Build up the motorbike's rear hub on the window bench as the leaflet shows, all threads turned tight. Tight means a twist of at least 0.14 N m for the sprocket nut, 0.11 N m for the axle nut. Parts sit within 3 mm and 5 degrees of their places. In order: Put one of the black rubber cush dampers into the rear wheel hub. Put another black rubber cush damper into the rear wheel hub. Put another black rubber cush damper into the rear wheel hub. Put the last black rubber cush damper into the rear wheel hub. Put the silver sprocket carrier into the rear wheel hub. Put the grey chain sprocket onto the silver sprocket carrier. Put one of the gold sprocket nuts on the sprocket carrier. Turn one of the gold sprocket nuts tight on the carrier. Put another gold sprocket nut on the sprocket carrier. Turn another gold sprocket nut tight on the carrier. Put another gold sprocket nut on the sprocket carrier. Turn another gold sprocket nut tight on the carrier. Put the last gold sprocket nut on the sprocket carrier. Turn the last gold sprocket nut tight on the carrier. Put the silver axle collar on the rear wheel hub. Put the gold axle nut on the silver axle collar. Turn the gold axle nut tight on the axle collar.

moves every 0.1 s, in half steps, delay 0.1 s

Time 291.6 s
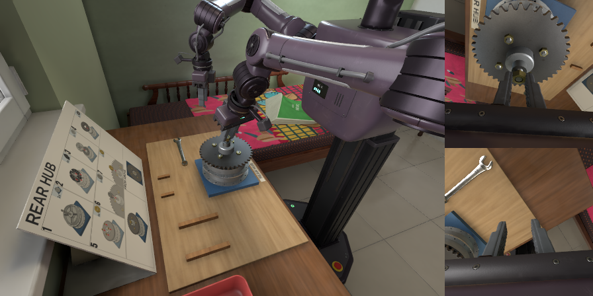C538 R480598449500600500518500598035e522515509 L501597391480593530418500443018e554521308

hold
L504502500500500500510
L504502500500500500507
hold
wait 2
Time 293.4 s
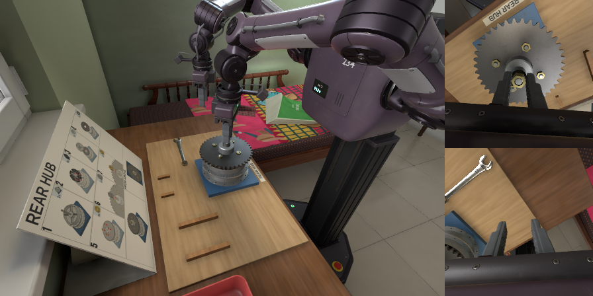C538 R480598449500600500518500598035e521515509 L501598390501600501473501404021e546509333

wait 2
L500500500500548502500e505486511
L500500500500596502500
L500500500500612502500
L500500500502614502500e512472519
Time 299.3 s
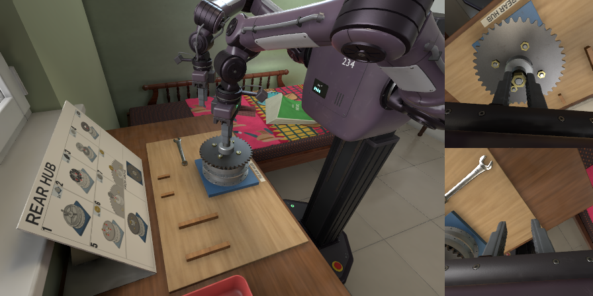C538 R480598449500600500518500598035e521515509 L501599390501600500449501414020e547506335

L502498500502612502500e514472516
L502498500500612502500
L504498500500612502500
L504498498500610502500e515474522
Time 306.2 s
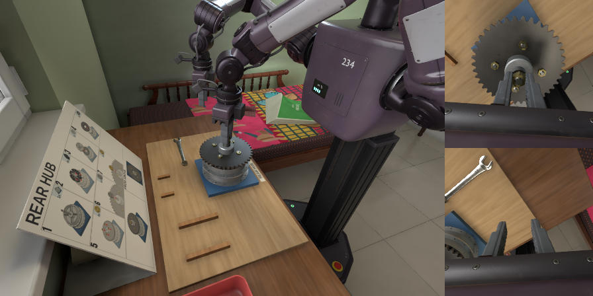C538 R480598449500600500518500598035e521515509 L501599390500600500558500581018e558489350

L504498500502610500500e496504499
L504498500500612500500e494504499
L504498500500612500500e496504500
L504498500502612500510e496502502
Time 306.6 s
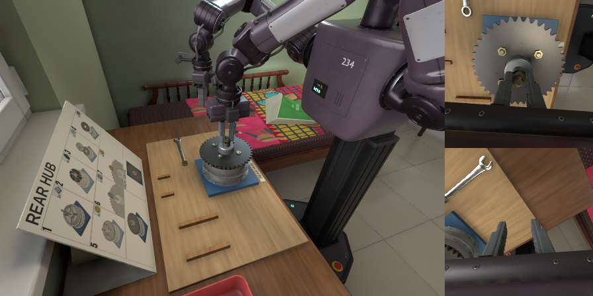C538 R480598449500600500518500598035e521515509 L501599390500600500600500509018e558489350

L504498500502612500507e496504500
L504498500500596500500e491508495
L504498500500516500500
L504498500502430500500
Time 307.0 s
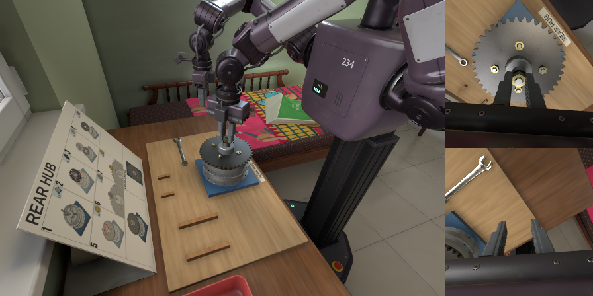C538 R480598449500600500518500598035e521515509 L501599391500600500581500442022e557490349

L502498498500394500500
L502500498500388500500
L500500500500388500500
L502498500500388500500
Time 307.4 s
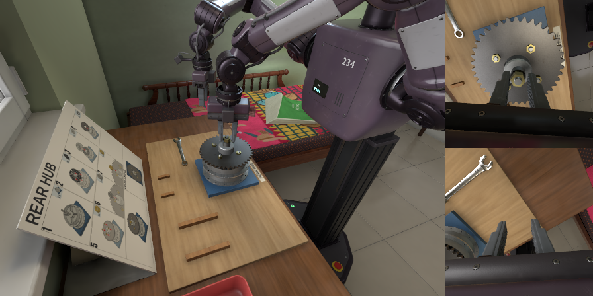C538 R480598449500600500518500598035e521515509 L501599390500600501599500517025e553496342

L504498498500388500500
L504498498500390498500
L502500500500390498500
L502500500498388500500
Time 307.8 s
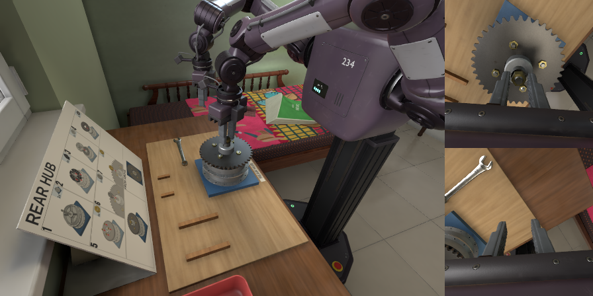C538 R480598449500600500518500598035e521515509 L501599390501600501552499585025e549503336

L504500498498388500500e487522492
L502498498500388500500
L502498500500388500500e487524492
L502500500500388500500
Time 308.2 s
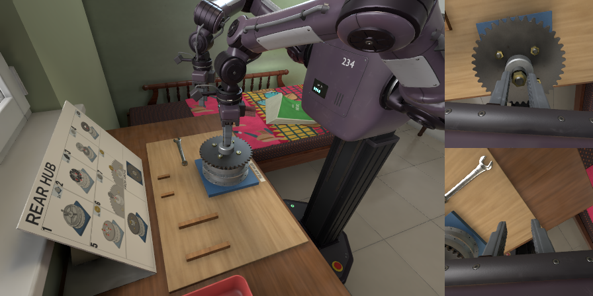C538 R480598449500600500518500598035e521515509 L501599390500600501469499595025e546508334

L504500500500388500500e494508501
L504498500500388498500e499500504
L504498500500390498500e499500506
L504500500500390500500e499502504
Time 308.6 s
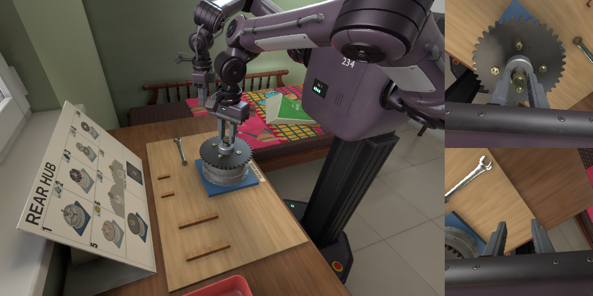C538 R480598449500600500518500598035e521515509 L501599391500600501408500538025e546509333

L502498498500388500500e498502502
L502498498500388500500e496504502
L504500498500388498500e499500504
L504500500500388498484e498502502
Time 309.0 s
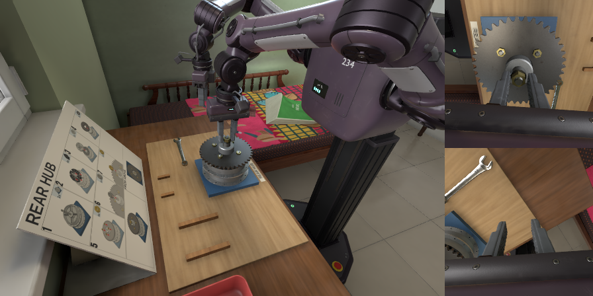C538 R480598449500600500518500598035e521515509 L501599390500600500411500455025e546509333

L502498500500388500500e499500504
L502498500500396500500
L504498500500436500500e496508499
L504500498500478500500
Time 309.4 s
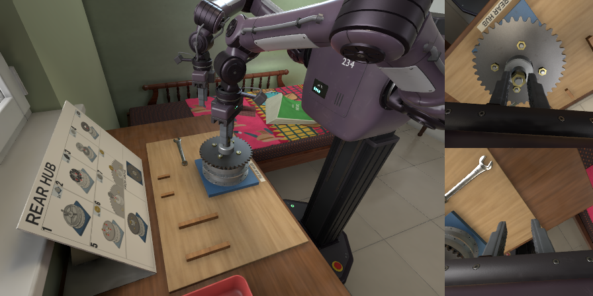C538 R480598449500600500518500598035e521515509 L501599391500600500469501405022e545510333

hold
hold
hold
hold
L502498500500548500500
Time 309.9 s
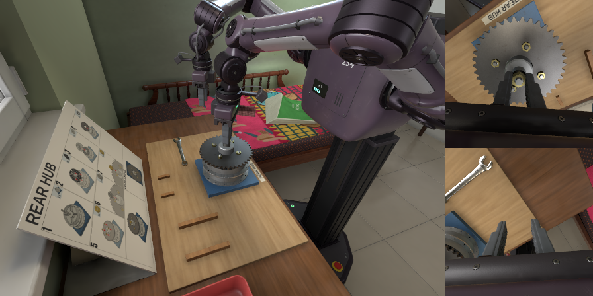C538 R480598449500600500518500598035e521515509 L501599390500600500473500404018e545510333

L502498500500596500500e508478513
L502498500502610502500
L504498500502610502500e514474516
L504498500500612502500
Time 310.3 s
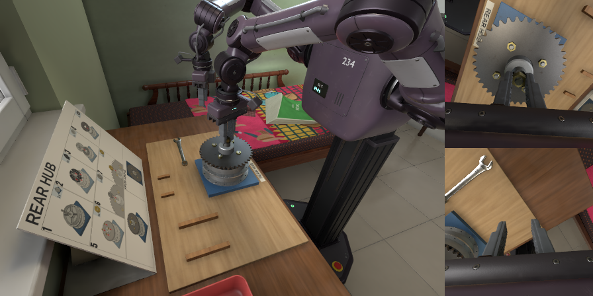C538 R480598449500600500518500598035e521515509 L501599390500600501413501451018e548504336

L504498500500612500500
L504498500500612500500e513474523
L504498500500612502500
L504498500500612502500e515474526
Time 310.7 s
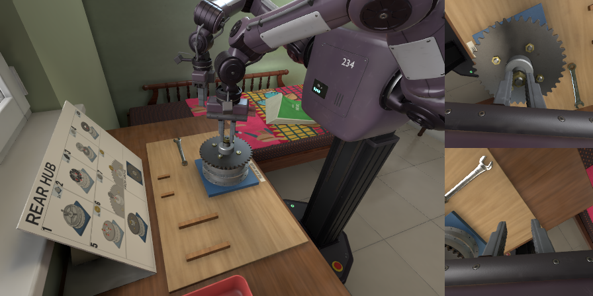C538 R480598449500600500518500598035e522515509 L501599390500600500406500535018e551498340

L504498500500612502500
L504498500502612502500
L504498500502612502500e516478530
L504498500500612502500
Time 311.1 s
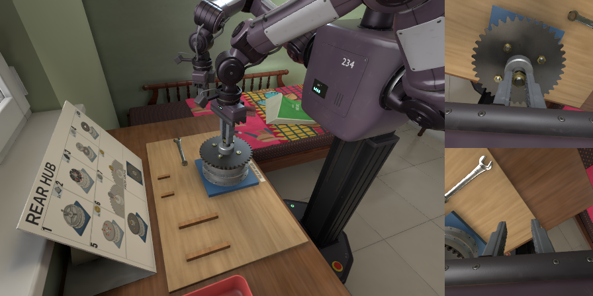C538 R480598449500600500518500598035e522515509 L501599390501600501466500594018e556493346

L504498500500612502500
L504498500500612500500
L504498500500612500500e501498510
L504498500502610502500e493506495
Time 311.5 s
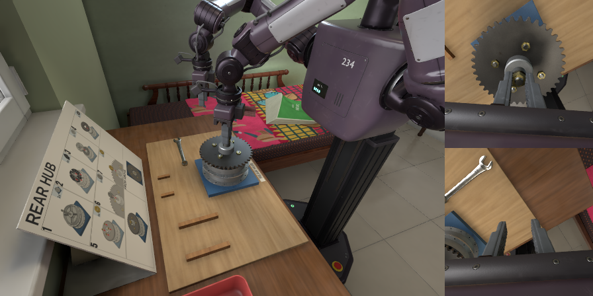C538 R480598449500600500518500598035e521515509 L501599391500600500549500587018e558490351

L504498498502612500500e496504497
L504498498502612500500e496502502
L504498498502610500500e496504500
L504498498500612500500e494504499
